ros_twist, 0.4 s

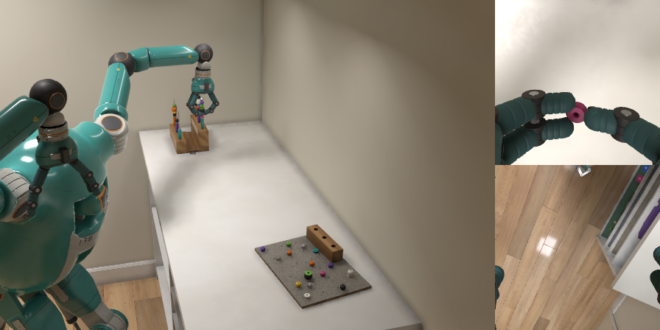R 278 -284 1166, -1 0 -100, 47 88 0, 126, tips 0 -75 146, 12 74 147, -12 74 147. L 208 686 1010, -1 -9 -100, 71 70 -7, 7, tips 0 14 128, 12 -10 131, -12 -10 131. Base. Camera 1002 -1207 1772, -28 86 -43, 95 31 0

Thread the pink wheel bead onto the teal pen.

right_twist: {linear: {x: 0.000, y: 0.000, z: 0.000}, angular: {x: 0.00, y: 0.00, z: 0.00}}
right_gripper: {position: 0.126}
right_thumb: {thumb_x: 0.000, thumb_y: 0.000, thumb_z: 0.000}
right_index: {index_x: 0.000, index_y: 0.000, index_z: 0.000}
right_middle: {middle_x: 0.000, middle_y: 0.000, middle_z: 0.000}
left_twist: {linear: {x: -0.198, y: 0.126, z: 0.000}, angular: {x: -0.14, y: 0.08, z: 1.06}}
left_gripper: {position: 0.000}
left_thumb: {thumb_x: 0.000, thumb_y: 0.000, thumb_z: 0.000}
left_index: {index_x: 0.000, index_y: 0.000, index_z: 0.000}
left_middle: {middle_x: 0.000, middle_y: 0.000, middle_z: 0.000}
cmd_vel: {linear: {x: 0.000, y: 0.000}, angular: {z: 0.000}}
